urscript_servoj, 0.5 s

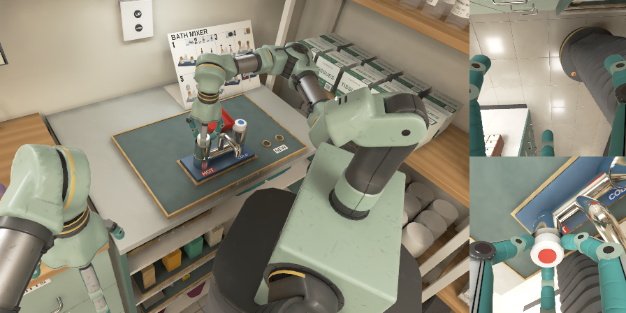R joints 101 57 -95 116 -119 111 30, 434 -284 150, 0 0 -100, -99 11 0, 38, tips 0 -27 145, 23 14 145, -23 14 146. L joints 115 54 -88 121 -110 126 -64, 379 247 271, 0 0 -100, 0 -100 0, 142, tips 0 82 147, 71 -41 147, -71 -41 147. Torso joints 376. Base. Camera 115 401 818, 21 -69 -69, -90 -42 14
servoj([1.7584, 0.9945, -1.6577, 2.0272, -2.0771, 1.9318, 0.5178]) # right
rq_move(187) # right
set_thumb([0.000, -0.027, 0.145]) # right
set_index([0.023, 0.014, 0.145]) # right
set_middle([-0.023, 0.014, 0.146]) # right
servoj([2.0123, 0.9360, -1.5380, 2.1170, -1.9139, 2.1923, -1.1161]) # left
rq_move(0) # left
set_thumb([0.000, 0.082, 0.147]) # left
set_index([0.071, -0.041, 0.147]) # left
set_middle([-0.071, -0.041, 0.147]) # left
set_torso([0.376])
set_base([0.000, 0.000, 0.0000])

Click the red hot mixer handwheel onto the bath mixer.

servoj([1.9701, 1.0061, -1.5981, 2.0950, -1.9667, 2.1459, 0.4757]) # right
rq_move(129) # right
set_thumb([0.000, -0.043, 0.146]) # right
set_index([0.038, 0.022, 0.146]) # right
set_middle([-0.037, 0.022, 0.147]) # right
servoj([2.0126, 0.9368, -1.5370, 2.1193, -1.9132, 2.1925, -1.1145]) # left
set_base([0.000, 0.000, -0.0001])
